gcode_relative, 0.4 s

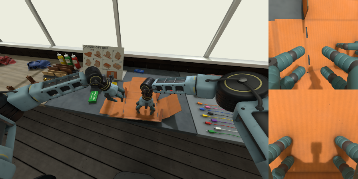R 489 -28 17, 0 0 -100, 0 -100 0, 66, tips 19 -41 131, 19 41 131, -19 41 131, -19 -40 131. L 498 141 115, 27 -34 -90, -9 -94 33, 25, tips 19 21 131, 19 -21 131, -19 -21 131, -19 20 131. Base. Head 6 43. Camera 132 9 537, 73 7 -68, 10 -99 0

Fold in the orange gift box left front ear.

T1 G91 G1 X0.0 Y0.0 Z0.0 A0.0 B0.0 C0.0 S68.6
T2 G91 G1 X-62.8 Y25.9 Z-25.5 A-1.7 B-6.9 C-0.6 S25.0
